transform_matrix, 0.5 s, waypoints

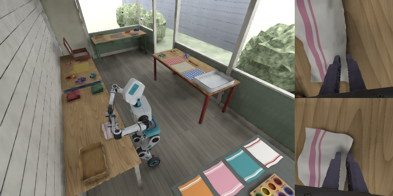R 437 -177 39, 23 7 -97, -97 -6 -23, 14. L 429 -12 40, 23 -4 -97, -97 -6 -23, 15. Base. Camera 295 1222 1506, -21 -74 -64, -95 32 -5
right matrix: 0.074 -0.971 0.228 0.437 -0.996 -0.060 0.068 -0.177 -0.052 -0.232 -0.971 0.039; gripper: 0.014
left matrix: 0.049 -0.972 0.229 0.429 -0.998 -0.059 -0.038 -0.012 0.050 -0.227 -0.973 0.040; gripper: 0.015
base: 0.000 0.000 0.000

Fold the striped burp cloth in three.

right matrix: 0.071 -0.980 0.188 0.437 -0.996 -0.061 0.062 -0.177 -0.049 -0.191 -0.980 0.060; gripper: 0.026
left matrix: 0.051 -0.980 0.194 0.429 -0.997 -0.059 -0.040 -0.012 0.051 -0.192 -0.980 0.060; gripper: 0.026
